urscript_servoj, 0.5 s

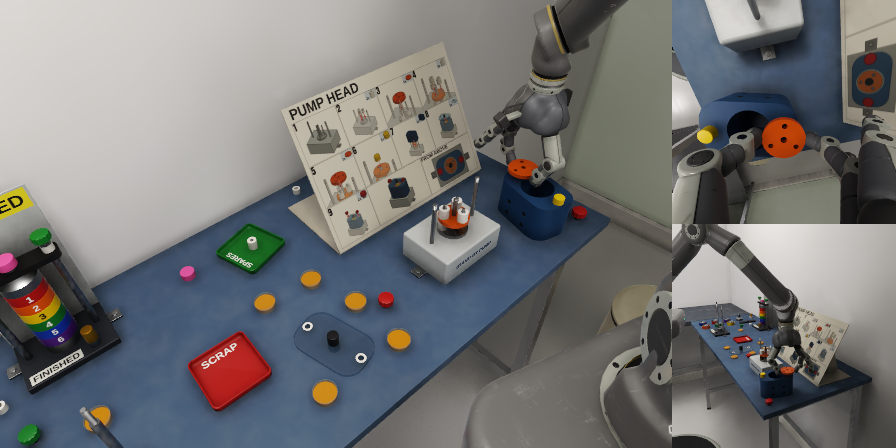R joints 36 45 11 91 -23 50 -36, 601 -285 102, 4 0 -100, 100 3 4, 53, tips 0 -40 176, 30 108 170, 0 37 178, -30 94 176. Torso joints 858. Base. Camera -13 329 703, 70 -23 -68, -37 -92 -7
servoj([0.6279, 0.7851, 0.1873, 1.5908, -0.3962, 0.8720, -0.6333])
rq_move(166)
set_thumb([0.000, -0.040, 0.176])
set_index([0.030, 0.108, 0.170])
set_middle([0.000, 0.037, 0.178])
set_ring([-0.030, 0.094, 0.176])
set_torso([0.858])
set_base([0.000, 0.000, 0.0000])

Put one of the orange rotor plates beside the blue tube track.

servoj([0.6263, 0.7927, 0.1853, 1.5894, -0.3955, 0.8627, -0.6287])
rq_move(192)
set_thumb([0.000, -0.033, 0.175])
set_middle([0.000, 0.027, 0.176])
set_base([0.000, 0.000, 0.0002])
